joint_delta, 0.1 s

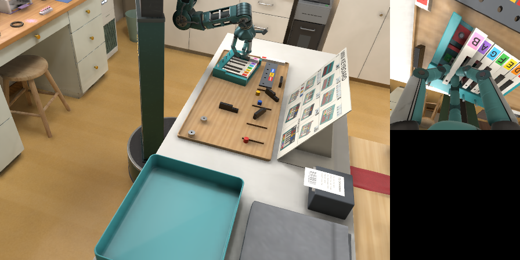R joints 27 -14 127 42 -101 112, 310 -30 842, 2 3 -100, -59 -80 -3, 9, tips 0 -19 152, 8 5 150, -9 5 149. Torso joints 707. Base. Camera -197 -1381 1575, 17 74 -65, 98 -17 7

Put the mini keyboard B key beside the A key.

R501498494499506494491t500520489i496488495m502490497 B500500500
